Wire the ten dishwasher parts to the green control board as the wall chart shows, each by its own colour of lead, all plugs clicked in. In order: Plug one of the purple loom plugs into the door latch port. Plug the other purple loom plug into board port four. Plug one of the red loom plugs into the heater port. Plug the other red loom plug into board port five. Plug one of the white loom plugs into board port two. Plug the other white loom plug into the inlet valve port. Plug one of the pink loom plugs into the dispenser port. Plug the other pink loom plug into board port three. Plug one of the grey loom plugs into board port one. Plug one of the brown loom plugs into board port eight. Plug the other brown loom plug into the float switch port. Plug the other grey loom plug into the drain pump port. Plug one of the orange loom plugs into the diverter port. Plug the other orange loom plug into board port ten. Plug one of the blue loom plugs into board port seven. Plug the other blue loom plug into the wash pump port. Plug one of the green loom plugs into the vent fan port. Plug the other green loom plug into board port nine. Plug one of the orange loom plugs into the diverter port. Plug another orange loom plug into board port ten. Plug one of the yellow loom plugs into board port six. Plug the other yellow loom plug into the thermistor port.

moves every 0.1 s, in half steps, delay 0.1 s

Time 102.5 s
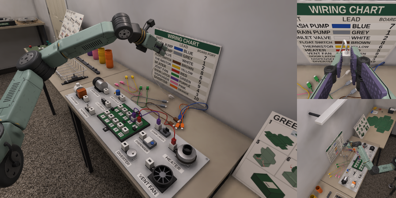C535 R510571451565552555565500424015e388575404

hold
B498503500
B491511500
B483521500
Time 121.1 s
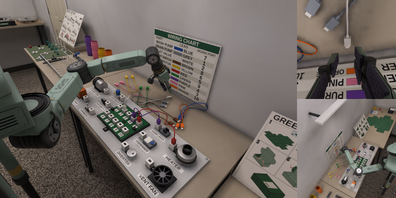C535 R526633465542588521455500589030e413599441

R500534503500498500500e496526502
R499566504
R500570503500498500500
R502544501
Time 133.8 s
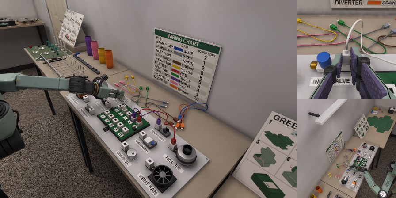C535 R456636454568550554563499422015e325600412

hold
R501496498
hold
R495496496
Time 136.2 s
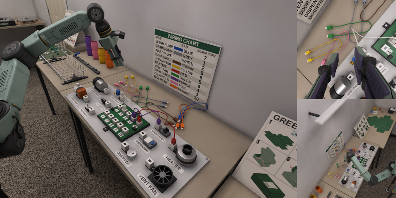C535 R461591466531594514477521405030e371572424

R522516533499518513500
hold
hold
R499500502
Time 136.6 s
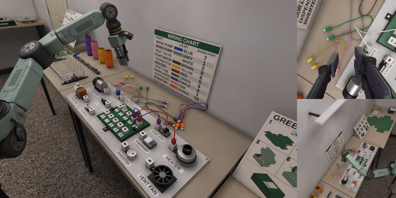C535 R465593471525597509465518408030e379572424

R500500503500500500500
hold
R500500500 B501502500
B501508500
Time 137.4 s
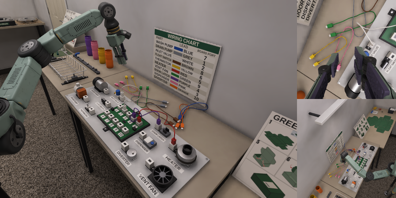C535 R460593477525596510465518408030e372572432

B501538500
B501536500
B501533500
B501527500
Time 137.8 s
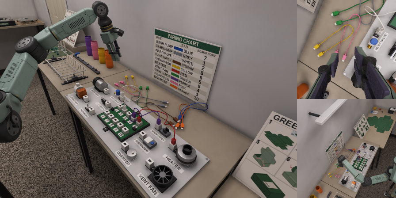C535 R450593489525596510465518408030e363572443

B500519500
B500509500
hold
hold
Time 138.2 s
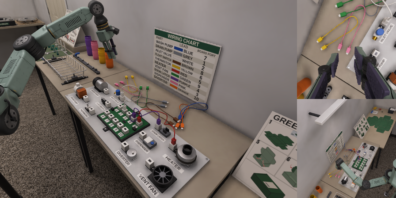C535 R445593494525596509465518408030e359572447

hold
hold
hold
hold
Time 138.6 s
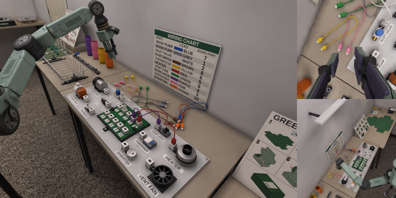C535 R446593494525596510465518408030e360572447

R500512518505506512500
R498530533513510525500
R500548530515514532500
R503558518515514532500
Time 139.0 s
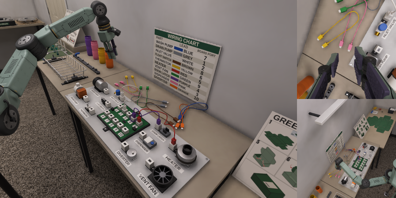C535 R446596497517598512460518410030e364571447

R503560508513514533500
R505564504513514533500
R503564503512514532500
R503564503511514533500
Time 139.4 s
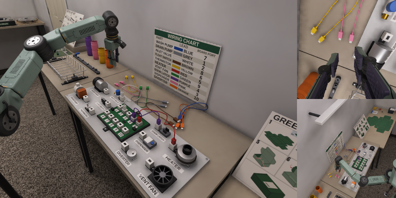C535 R446608500496598521448516416030e371573447

R504564501509514535500
R506566502508512534500
R505578504506512532500
R502582504505510528500
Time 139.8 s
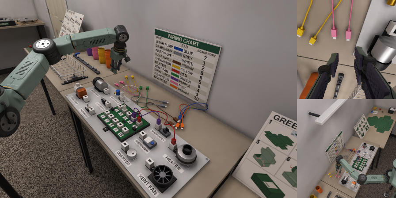C535 R447621500476593528437507423030e380576447

R502556501502506515500
hold
R500498500500500500500
hold
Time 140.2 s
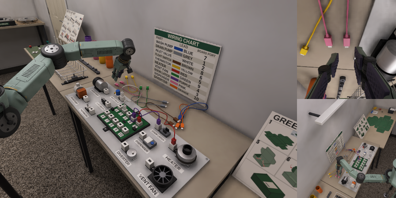C535 R447633501465588532433500426030e385581447

hold
hold
hold
R498502499
R498504499
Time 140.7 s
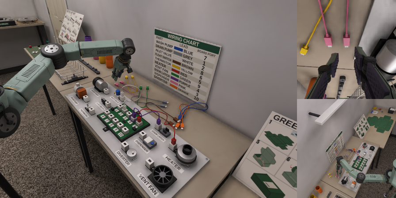C535 R447633501465588531433500426030e385581447

hold
R500502500
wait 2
R502534501
R500566503
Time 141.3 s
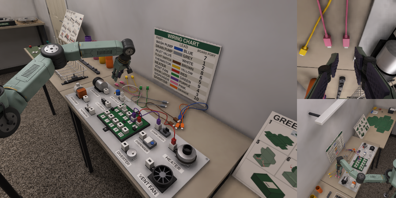C535 R447633501465588531433500426030e385581448

R500572503500498500500
R499546502
R501520498
hold
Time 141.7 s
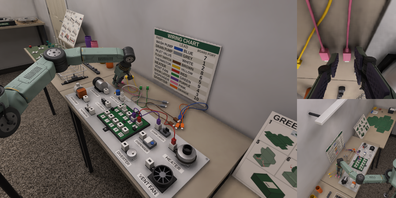C535 R447645501465588531434500425030e385587449

R500506500
R500506500500500500470
hold
R500506500
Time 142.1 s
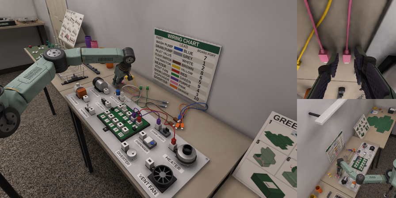C535 R447645501465588531434500425027e385587449

hold
hold
hold
R500498503500500497500
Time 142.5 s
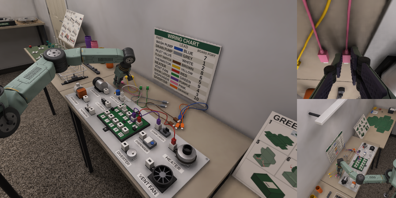C535 R447645501465588531434500425015e385587449

R499466504491502489500
R497432503483502483500
R496436502486500485500
hold
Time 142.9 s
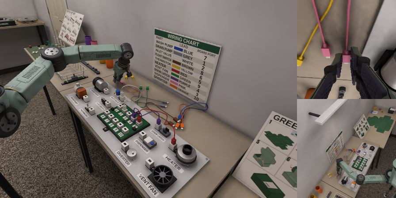C535 R447639501471592526433500426015e382584449

hold
hold
hold
hold
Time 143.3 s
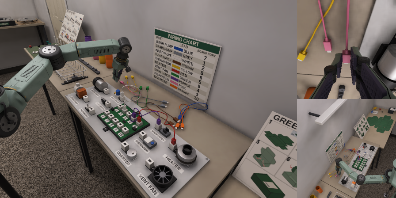C535 R447636501473593524433500426015e381583449

R502500501511462491500
R500500500520426480500
R501500498527408476500
R500500500527406476500
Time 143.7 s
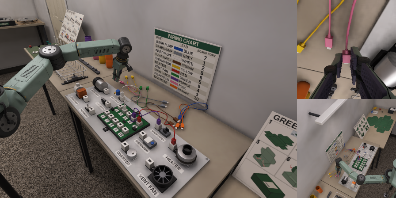C535 R447636501473593524454509412015e381583449

R500500500527406476500
R503494497525412474500
R518460486524440470500e479486500
R532424472522472466500
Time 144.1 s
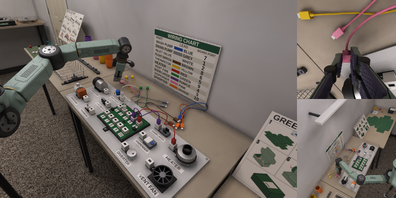C535 R447635501474593524519530406015e381583449

R542400465520492465500
R543400463519496463500
R544402465517496462500
R542406465515496462500
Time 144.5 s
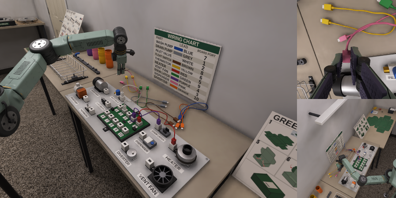C535 R455618495493593536539536415015e373575448

R543404463515496462500e477492499
R543402463515496462500e483500501
R542406468513498461500e486498501
R542404468513498461500e493504502
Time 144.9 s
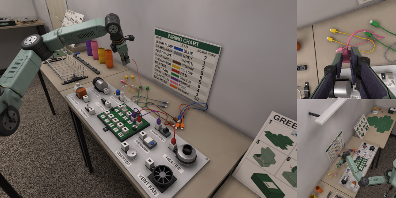C535 R465596487519586547552532421015e368571446

R542402468512498460500e497506503
R539404471510498461500e497498500
R534402474509500460500
R532398472509500460500e500502500
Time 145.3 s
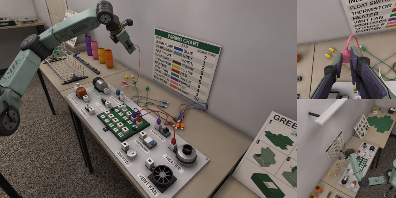C535 R472578481538576554560524424015e367571447

R530398475507500458500e509514505
R531400477507502458500e512512505
R530398478507502458500
R527406478506502463500
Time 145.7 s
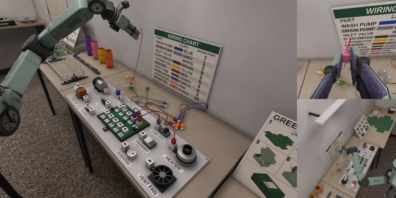C535 R478557476558559557565509425015e368572447

R519436485504502474500
hold
R502500501
hold
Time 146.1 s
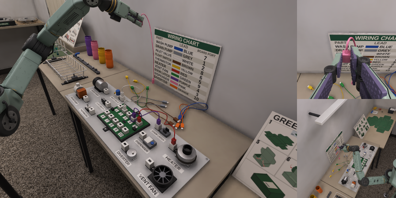C535 R482544473568545558565500424015e369571446

hold
R500500500500500500500
hold
hold
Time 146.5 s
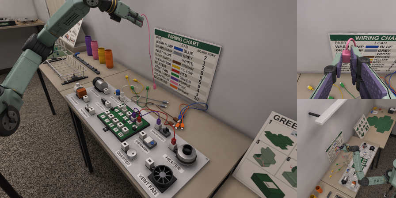C535 R482544473568546558565500424015e369571446

hold
hold
hold
hold
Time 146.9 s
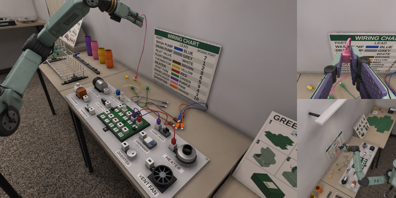C535 R482544473568545558565500424015e369571446

hold
hold
R504502501
R521504503499502502500
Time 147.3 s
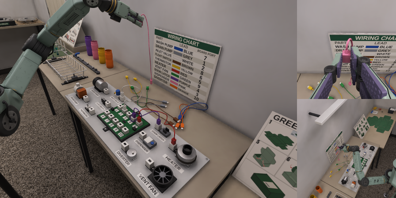C535 R482544473568545558565500424015e369571446

R553512504497502503500e532482488
R580518506496502505500e548466476
R591516508496502505500e560456468
R584506510495502506500e564456460
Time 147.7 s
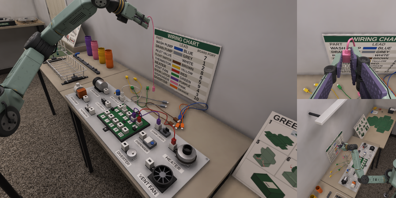C535 R494547474567549556564500423015e379565442

R570492511496500505500e562454456
R552482508497498503500e554460457
R536478508497498503500e544468462
R524482506499498502500e534478471
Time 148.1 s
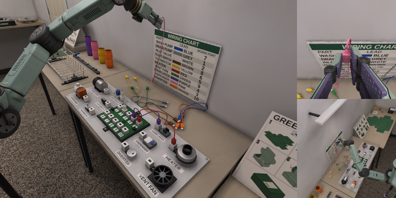C535 R506546476565553554564500423015e388559435

R513490503e516488485
hold
R500498500500500500500
hold
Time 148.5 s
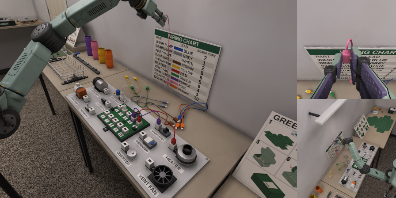C535 R510543477564554555565500424015e393555431

R500500500
hold
hold
R499494502
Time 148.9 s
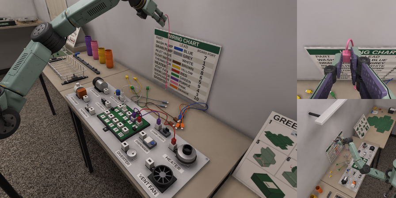C535 R510543477564554555565500424015e393555431

R499492502
hold
hold
hold
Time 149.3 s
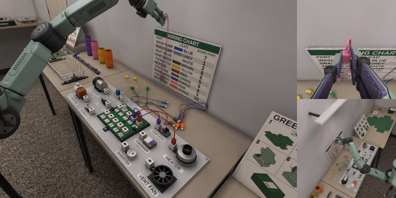C535 R510542477564554554565500424015e394555431

hold
B500499500
B499497500
B499493500
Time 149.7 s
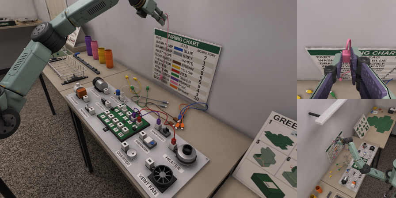C535 R510542477564554555565500424015e394555431

B498488500
B497484500
B496480500
B495476500
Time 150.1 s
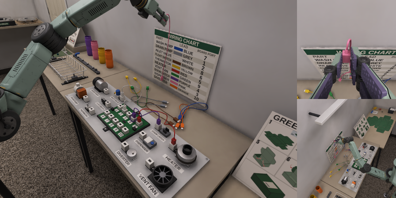C535 R512543473564554554565500424015e397555425

B494473500
B493470500
B493466500
B493463500
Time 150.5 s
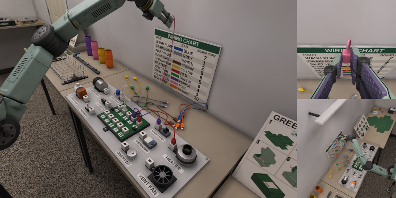C535 R518542463564554554565500424015e403555414

B492461500
B491458500
B491457500
B491454500
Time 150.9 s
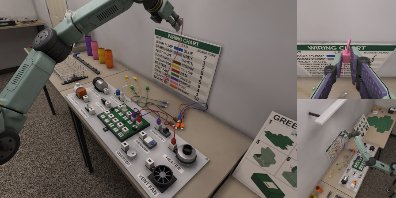C535 R525542450564554555565500424015e409555404

B491454500
B491453500
B491453500
B491454500
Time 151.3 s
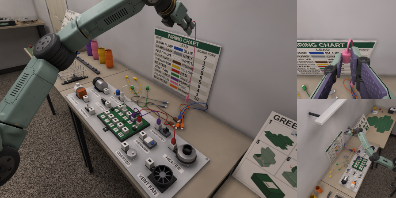C535 R536542431564554555565500424015e421555383

B490454500
B490455500
B491456500
B492457500
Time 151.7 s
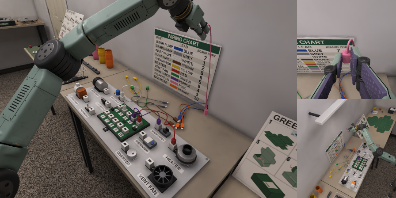C535 R546542415564554555565500424015e431555366

B492460500
B492462500
B493465501
B494468500
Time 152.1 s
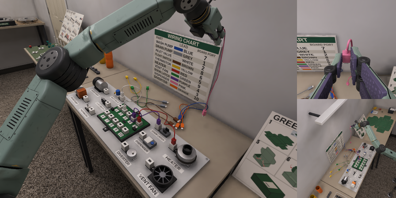C535 R554542400564554555565500424015e439555352

B494472500
B495476500
B496479500
B497483500
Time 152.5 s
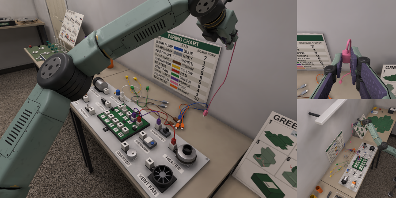C535 R560542390564554555565500424015e444555343

B497487500
B498492500
hold
hold
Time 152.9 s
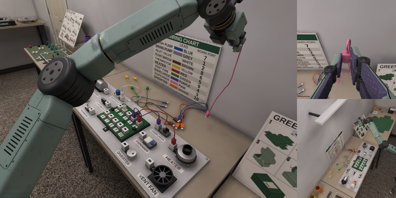C535 R562542386564554555565500424015e446555340

hold
hold
hold
hold
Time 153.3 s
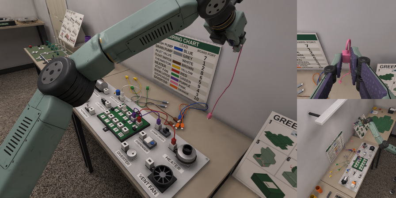C535 R562542386564554555565500424015e446555340

hold
hold
hold
hold
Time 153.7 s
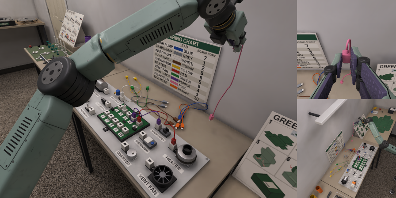C535 R562542386564554555565500424015e446555340

hold
R503542497e492534527
R508588491501500498500e488572553
R517612483e494592558
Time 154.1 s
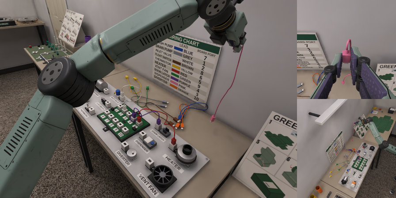C535 R562547386564554555565500424015e445562345

R522606469503500497500e500578543
R513596455
R498588453501500498500
R493556472
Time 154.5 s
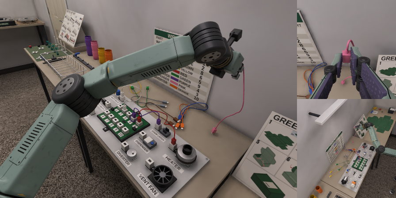C535 R566567380565551556565500424015e444573351

R496524489
hold
hold
R500500500
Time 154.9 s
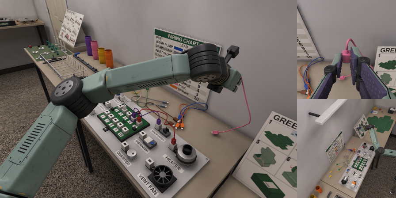C535 R565574376565551556565500424015e441575353

hold
R500502500
R500504500
hold
